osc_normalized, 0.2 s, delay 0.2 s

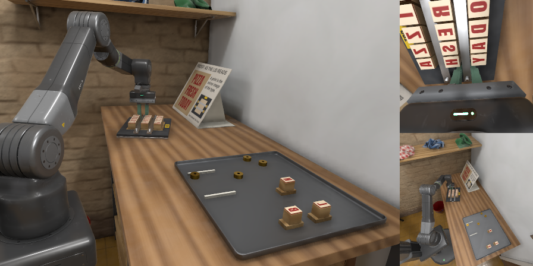R 519 504 30, 0 0 -100, -88 48 0, 19. Base. Camera 78 -677 365, 51 80 -31, 85 -52 5

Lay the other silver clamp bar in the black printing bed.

[0.000, 0.000, -0.003, 0.000, 0.000, 0.000, 0.48, 0.000, 0.000, 0.000]
